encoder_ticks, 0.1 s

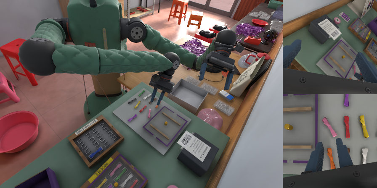R joints 107 -9 -99 101 -92 99 146, 557 298 67, 37 -30 -88, -62 -78 1, 26. L joints 9 61 30 126 -95 80 16, 616 520 234, 75 -40 -53, -32 -92 24, 110. Torso joints 451. Camera 1037 120 655, -67 14 -73, 15 99 6
3266,1946,920,3196,1007,3178,3707,26,2148,2740,2395,3486,969,2956,2235,110,451

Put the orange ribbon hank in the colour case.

3258,1916,918,3182,1003,3175,3718,26,2149,2741,2393,3486,969,2955,2236,110,451
